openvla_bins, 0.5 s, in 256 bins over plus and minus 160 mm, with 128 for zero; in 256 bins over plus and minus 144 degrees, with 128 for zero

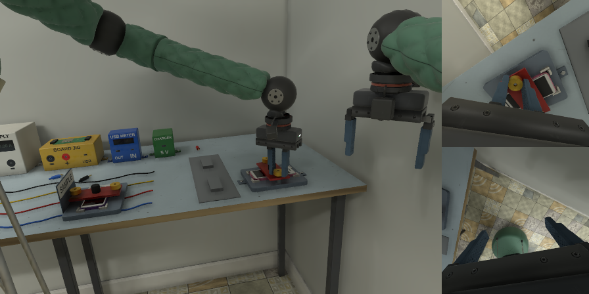R 307 15 560, 6 95 32, 74 17 -65, 110. L 156 65 802, 6 95 32, -82 -13 55, 25. Base. Camera 1131, -6 -95 -32

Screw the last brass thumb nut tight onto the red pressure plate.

128 128 128 128 128 128 255 128 128 128 130 156 138 1 128 128 128
